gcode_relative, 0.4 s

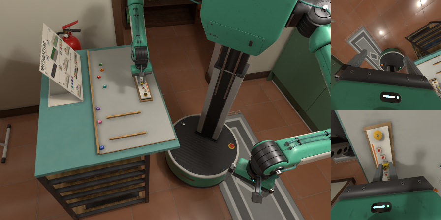R 193 -441 68, 0 1 -100, 70 -72 0, 18. L 629 245 303, 0 0 -100, 0 -100 0, 110. Base. Camera 1039 115 1063, -57 -26 -78, -48 87 6

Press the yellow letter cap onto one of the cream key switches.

T1 G91 G1 X-0.3 Y-1.3 Z-1.2 A0.0 B0.0 C0.0 S14.6
T2 G91 G1 X0.3 Y0.3 Z-0.2
